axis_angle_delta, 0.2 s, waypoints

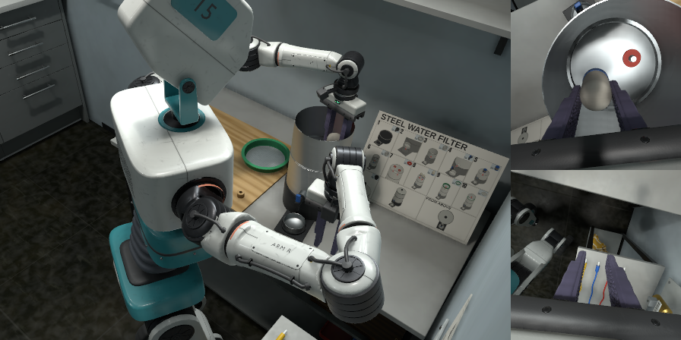R 331 -254 273, 0 0 -100, 54 -84 0, 32. L 560 82 274, 0 0 -100, -27 96 0, 45. Base. Camera -148 -803 1119, 34 67 -66, 91 -41 5

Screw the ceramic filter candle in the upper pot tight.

right position: 0.1 0.1 0.0; rotation: 0.61 -0.75 0.26 0.8
left position: 0.1 0.0 -0.2; rotation: -0.02 0.00 -1.00 35.0; gripper: 3.5
base: -0.1 0.0 0.0
